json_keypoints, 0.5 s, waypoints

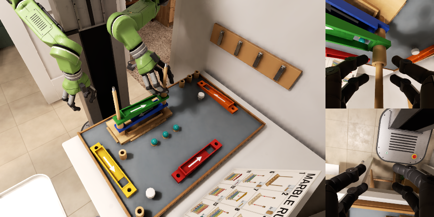R 133 -189 817, -9 -2 -100, -16 99 0, 44, tips 18 -30 147, 18 30 147, -18 30 147, -18 -30 147. L 341 71 921, 55 32 -77, -50 87 1, 38, tips 18 27 147, 18 -27 147, -18 -27 147, -18 27 146. Base. Camera 751 -304 1446, -48 44 -76, 62 78 6
{"right": {"points": [144.4, -187.3, 936.7, 138.5, -220.6, 817.2, 128.3, -157.9, 817.2], "thumb": [18.4, -30.0, 146.9], "index": [18.4, 29.5, 146.8], "middle": [-18.4, 29.5, 146.8], "ring": [-18.4, -29.5, 146.8]}, "left": {"points": [275.4, 32.1, 1014.0, 326.4, 95.8, 921.4, 355.2, 45.4, 920.8], "thumb": [18.4, 27.0, 146.5], "index": [18.4, -26.9, 146.7], "middle": [-18.4, -26.6, 146.6], "ring": [-18.4, 26.6, 146.3]}, "base": [0.0, 0.0, 0.000]}

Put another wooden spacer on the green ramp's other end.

{"right": {"points": [144.4, -187.2, 936.7, 138.4, -220.8, 817.3, 128.1, -157.4, 817.2], "thumb": [18.4, -30.4, 147.1], "index": [18.4, 29.9, 146.9], "middle": [-18.4, 29.9, 146.9], "ring": [-18.4, -29.9, 146.9]}, "left": {"points": [220.0, 40.0, 1011.7, 257.6, 113.1, 919.2, 296.9, 67.8, 918.9], "thumb": [18.4, 28.0, 146.5], "index": [18.4, -27.1, 146.7], "middle": [-18.4, -28.1, 146.6], "ring": [-18.4, 27.7, 146.3]}, "base": [0.1, 0.0, 0.000]}
